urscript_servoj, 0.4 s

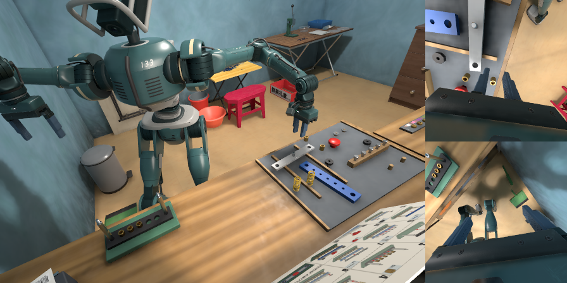R joints 127 66 -103 126 -66 98 -119, 329 -255 310, 0 0 -100, 0 -100 0, 110. L joints 95 138 -109 108 82 -77 -88, 83 603 80, 0 -1 -100, -87 -50 0, 30. Torso joints 330. Base. Camera 826 359 623, -79 -13 -60, -7 99 -13
servoj([2.2203, 1.1485, -1.8032, 2.2077, -1.1448, 1.7076, -2.0843]) # right
rq_move(0) # right
servoj([1.6608, 2.4081, -1.8956, 1.8923, 1.4282, -1.3434, -1.5380]) # left
rq_move(186) # left
set_torso([0.330])
set_base([0.000, 0.000, 0.0000])

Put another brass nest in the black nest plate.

servoj([1.6789, 2.3925, -1.9331, 1.7097, 1.4504, -1.2981, -1.7006]) # left
set_base([0.000, 0.000, -0.0001])
